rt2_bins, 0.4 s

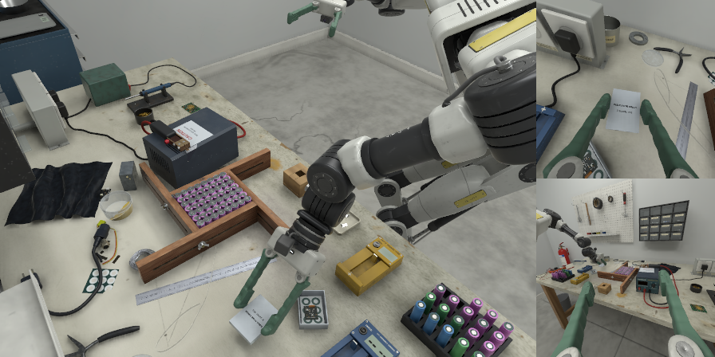R 465 -116 288, 35 93 -7, 93 -34 11, 124. L 493 717 63, 45 57 -69, 80 -60 2, 59. Camera 407 1094 746, 12 -74 -67, -99 -15 -1

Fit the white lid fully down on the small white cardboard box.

0 128 128 128 128 128 128 0 96 113 137 122 123 183 138
